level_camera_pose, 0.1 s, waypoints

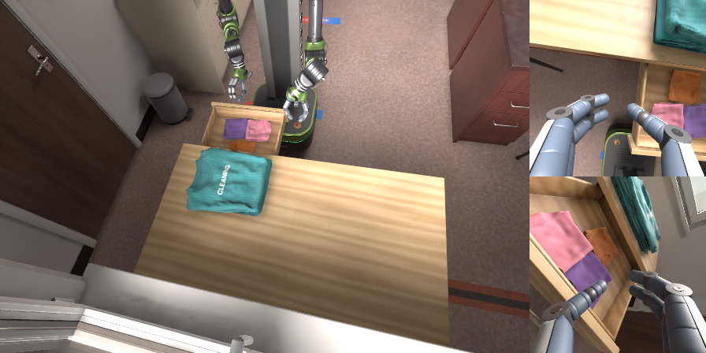R -281 1181 1049, -21 48 -85, -47 -81 -34, 30, tips 0 -24 146, 12 23 146, -12 23 147. L 14 1101 836, -7 95 -31, -98 -2 18, 24, tips 0 21 145, 12 -20 146, -12 -20 146. Base. Camera 2022, -10 89 44, 99 11 0
R430795512479548415453419466030t500500500i500500500m500500500 L503775459493595469402498518024t500500500i500500500m500500500 B500500500

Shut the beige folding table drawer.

R442803527480537409478408468030t500501500 L507775458493595469402499518024t500501500 B500499500
